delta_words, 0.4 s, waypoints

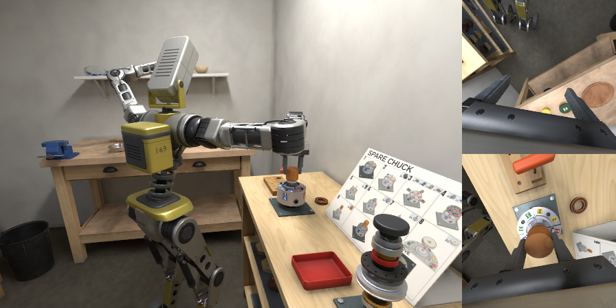R 240 347 912, 0 100 1, 100 0 5, 48. L -319 98 1386, 0 100 0, -78 0 62, 110. Base. Camera 509, -1 28 96, 100 3 0

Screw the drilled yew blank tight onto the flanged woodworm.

R right 0 cw 1 open 12 L right 0 B500500500
